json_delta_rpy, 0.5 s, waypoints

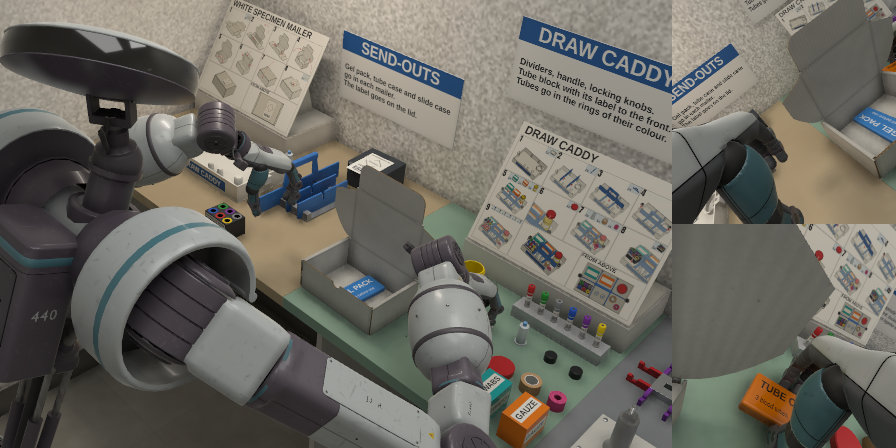R 762 -241 872, 3 -1 -100, 94 -33 3, 50, tips 21 22 153, 30 91 155, 6 92 154. L 631 233 1000, 7 -1 -100, -98 20 -7, 67, tips 21 -14 153, 30 -102 154, 6 -102 154. Base. Camera -387 -864 1963, 62 55 -56, 70 -72 7

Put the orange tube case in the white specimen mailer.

{"right": {"position": {"x": 0.1, "y": -0.3, "z": 44.9}, "grip": 0.29, "thumb": {"thumb_x": 1.0, "thumb_y": 15.0, "thumb_z": -2.0}, "index": {"index_x": -0.1, "index_y": -9.1, "index_z": -2.1}, "middle": {"middle_x": 0.0, "middle_y": -6.0, "middle_z": -1.0}}, "left": {"position": {"x": 0.0, "y": -0.2, "z": 0.2}, "thumb": {"thumb_x": 0.2, "thumb_y": 0.8, "thumb_z": 0.0}, "index": {"index_x": 0.0, "index_y": 0.5, "index_z": 0.0}, "middle": {"middle_x": 0.0, "middle_y": 0.2, "middle_z": 0.0}}, "base": {"forward": 0.1, "left": 0.0, "turn_left": 0.0}}
